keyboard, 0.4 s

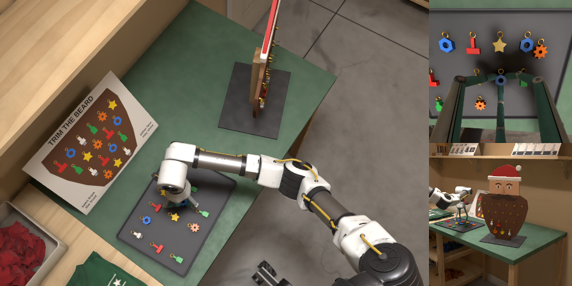R -159 1394 349, 0 100 0, 86 0 51, 21, tips 0 -16 199, 15 9 199, -15 9 199. Base. Camera 1415, -3 93 38, 100 3 0

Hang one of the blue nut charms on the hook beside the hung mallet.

> d23 r26 w2 k4 q2 j5 x15
